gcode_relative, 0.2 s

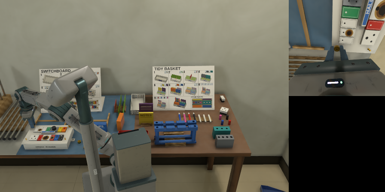R 527 457 71, 1 0 -100, -99 16 -1, 19. Base. Camera -884 161 1064, 81 -24 -54, -30 -95 -2

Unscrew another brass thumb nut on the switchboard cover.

G91 G1 X0.7 Y0.1 Z0.0 A0.0 B0.1 C20.1 S0.4
